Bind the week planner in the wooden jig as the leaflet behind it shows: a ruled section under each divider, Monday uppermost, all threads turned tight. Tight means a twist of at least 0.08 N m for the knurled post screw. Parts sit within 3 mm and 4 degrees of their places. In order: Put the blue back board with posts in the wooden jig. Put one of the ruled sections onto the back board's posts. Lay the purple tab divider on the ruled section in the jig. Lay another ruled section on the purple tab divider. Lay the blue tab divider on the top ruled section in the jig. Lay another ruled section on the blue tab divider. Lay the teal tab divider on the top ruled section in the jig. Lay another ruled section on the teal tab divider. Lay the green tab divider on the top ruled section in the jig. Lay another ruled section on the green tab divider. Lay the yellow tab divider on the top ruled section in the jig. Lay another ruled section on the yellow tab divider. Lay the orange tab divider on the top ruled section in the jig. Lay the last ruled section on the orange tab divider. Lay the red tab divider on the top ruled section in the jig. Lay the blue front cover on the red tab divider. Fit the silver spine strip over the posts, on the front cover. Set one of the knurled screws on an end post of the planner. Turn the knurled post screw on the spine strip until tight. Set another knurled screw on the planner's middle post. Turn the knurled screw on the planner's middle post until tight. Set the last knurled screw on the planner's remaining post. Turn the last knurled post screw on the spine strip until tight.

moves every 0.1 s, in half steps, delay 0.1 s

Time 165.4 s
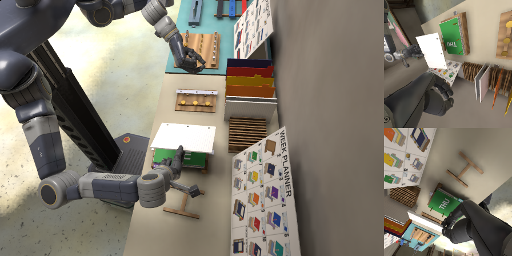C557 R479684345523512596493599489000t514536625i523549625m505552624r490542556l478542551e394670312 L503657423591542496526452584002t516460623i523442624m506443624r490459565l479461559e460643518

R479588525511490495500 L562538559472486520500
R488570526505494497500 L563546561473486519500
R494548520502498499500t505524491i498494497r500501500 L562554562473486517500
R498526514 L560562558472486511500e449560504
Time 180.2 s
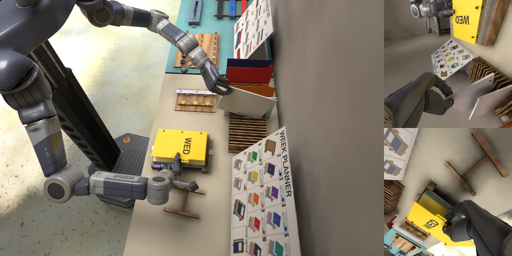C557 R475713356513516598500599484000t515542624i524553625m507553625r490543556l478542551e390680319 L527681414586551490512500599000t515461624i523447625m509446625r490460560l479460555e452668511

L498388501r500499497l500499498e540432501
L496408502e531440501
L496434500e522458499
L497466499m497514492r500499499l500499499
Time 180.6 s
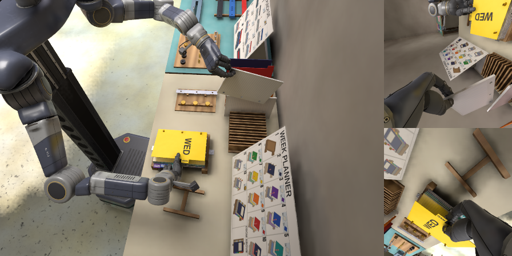C557 R475714356512516598501599483000t515542624i523553625m507553625r490543556l478542551e390680319 L527658414586551490511500599000t515461624i523447625m508446625r490459557l478459552e460654512

L500488500
hold
Li498512495r499499499
Rt502514495i499493498m499493497 L496496502
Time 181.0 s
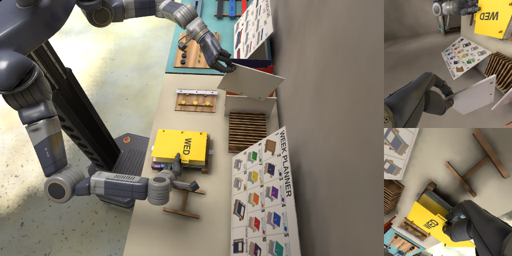C557 R475714356512516598501599483000t515542624i523553625m507553625r490543556l478542551e390680319 L527654413586551490511500599000t515461624i523447625m509446625r490458556l478458551e461652512

R497500503493500503500t501505498i500498499m500498499 L494490501503500497500
R498500505485500507500t500499500i500501500m500501500 L488486499506502493500
R500498504475500507500t500498500i500502500m500502500 L477484493512504488500
R499498503468500506500t500497500i500503500m500503500e513474481 L467488486519508485500
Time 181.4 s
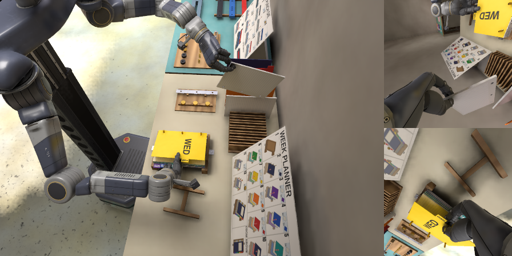C557 R475714357511522597499598478000t515540624i523554625m507554625r490543556l478542551e391680318 L526652413587549491512498599000t515461624i524447625m509446625r490457556l478458551e462651512

R497500497462500504500t500496500i500504500m500504500 L459492482524510480500t504474488i497511495m496515491
R496500491464500503500t500497500 L454498481527510477500
R497502484470500503500 L452500482527510477500
R496506478479500503500t500497500i500503500m500503500r500499501l500499501 L454500481529510478500t503474488i497513495m502511494
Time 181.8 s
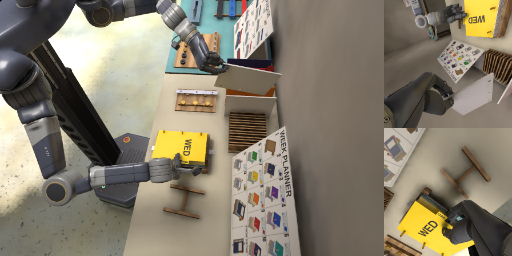C557 R475715355510546588495589454007t515536624i523558625m507558625r490543556l478542551e393674315 L519650410592538492517479596000t515461624i523446625m503447624r490457556l478458551e464646510

R495506469490500502500t500490500i500509500m500510500r500500503 L454502481529512478500m503509496
R495498465t500490500i500509500r500499505l500499504 L455502483527512477500
R498470468500504500500r500497505l501499503 L455500483527510477500t500474488i498514494m499511494
R504438476502508499500r500498505l501499506e505472482 L455500483529510476500e522460470
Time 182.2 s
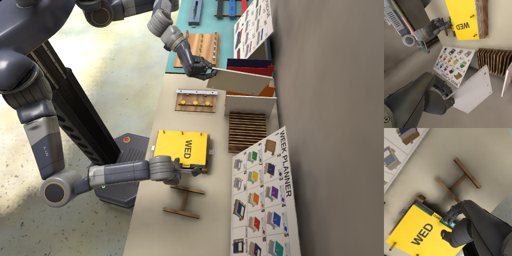C557 R475717349509555583493584446023t515528624i523566625m507566625r490543559l478540552e393672313 L509650406597524490519456588000t518460624i523445626m507447625r490457556l478458551e468641507

R513414494502512499500t500498500m500501500r500499504e518464481 L455500483529510476500
R521400512502514499500i501501500l501499504e528462485 L453500484528510479500t498475488i496513495m499512493
R525396526502516499500r500500502l500500502e537462490 L453502484528512479500
R527396530502516499500e541458494 L456502485529512476500
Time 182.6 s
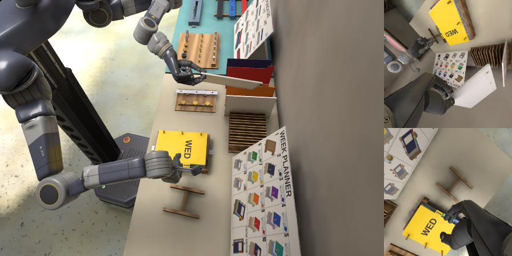C557 R478700347517554583489584447028t515525624i523568625m507569625r490540564l479539558e396666309 L500650401599509486516436575000t517461624i525446626m505447625r490457556l478458551e472632500

R528398531502516499500r500500501e545456497 L456500485529510476500
R528400533502518499500e548452500 L458500484528510479500
R529400535502518499500 L460500485524510480500
R530400537502518499500 L466500489520508482500
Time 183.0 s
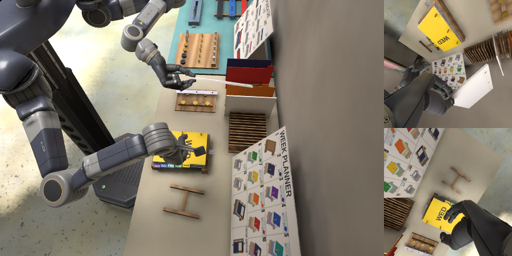C557 R485678353528553580483585450029t515525624i524569625m507569625r490540566l478539559e405656308 L491650398598496478510419558000t517461624i524446626m504448625r490457556l478458551e476625489

R533404542502516499500 L478500495513504490500t497475488i497514494m501511494
R533406544502516499500e550428512 L490500498506502495500
R536408550502516499500e546416514 L496498502
R537414551502516499500e546422523 Lt497474488i496512495
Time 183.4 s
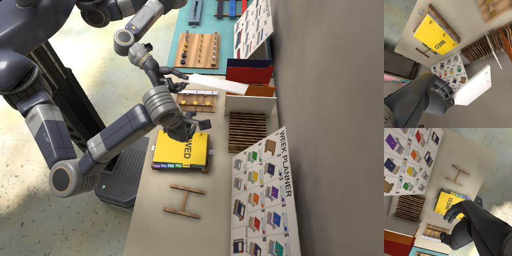C557 R493656361538552576477585453029t515525624i524569625m507569625r490540566l478539559e416643311 L486650395596491474505413549000t517461624i525447626m506448625r490457556l478458551e477621483

R531438548502512499500
R521462536
R511482519501502497500
hold
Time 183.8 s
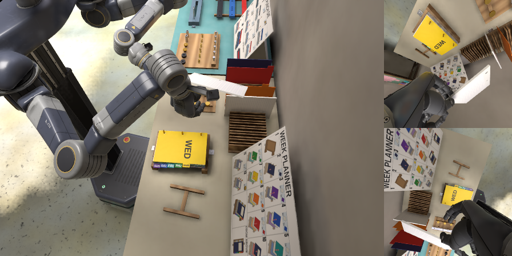C557 R500643371544552573473585456029t515525624i524569625m507569625r490540566l478539559e425630316 L486650396596490473505413549000t516462624i524446626m506448625r490457556l478458551e477621483

L497498499t496474487m499510494
R496498500500500500500
hold
hold
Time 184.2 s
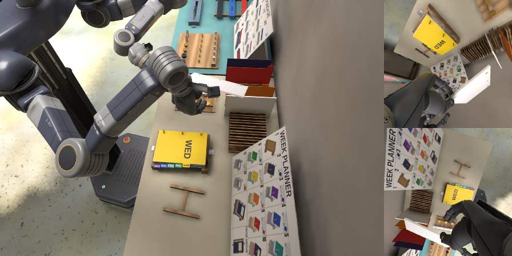C557 R500642371545551573473586456029t515525624i524569625m507569625r490540566l478539559e425630316 L486650395596490473505413549000t516462624i524447626m506448625r490457556l478458551e477621483

R498500501
hold
R498500501
R503502507500496500500 Lt495474488m499510495
R510506517501490502500t500503500i500496500m500496500
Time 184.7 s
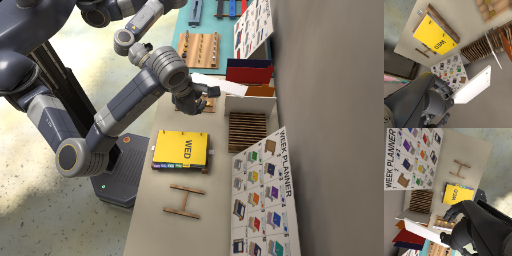C557 R501642371544551573473586456029t515525624i524569625m507569625r490540566l478539559e426630316 L486650395596490473505413549000t516462624i524447626m506448624r490457556l478458551e477621483

R521512532502482504500t500504500m500495500
R530518541502478504500i500496500m500495500
R527520545501482502500t500503500i500497500
R520520539501488502500t500503499m500498499
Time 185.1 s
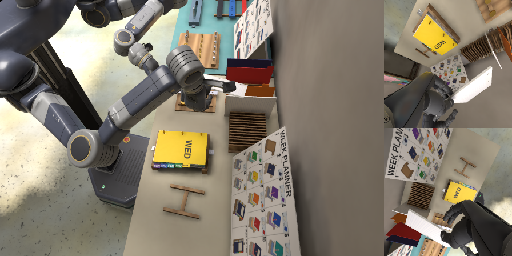C557 R506645379533551579477586454021t515528624i524565625m507564625r490540566l478539559e431630322 L486650395596490473505413549000t514462624i524447625m505447625r490457556l478458551e477621483

R512516530t500501500i500497500m500497500
R505512520t500503500i500495500m500495500
R501506511t500502501
R498502505t500503501i500495500m500495500
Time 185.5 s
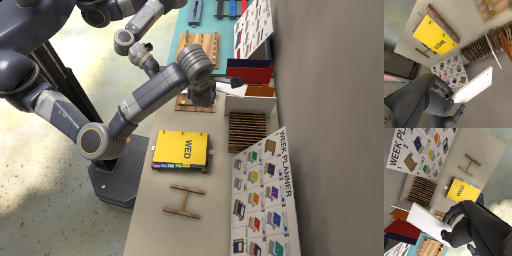C557 R508649384529551581478586453014t515531624i524560625m507560625r490540566l478539559e435631327 L486650396596490473505413549000t514462624i524447625m505447625r490457556l478458551e477621483

Rt500503500i500495500m500495500
Rt500505500i500495500m500495500
Rt500505500i499495500m500495500
Rt500505500i499495500m500496500
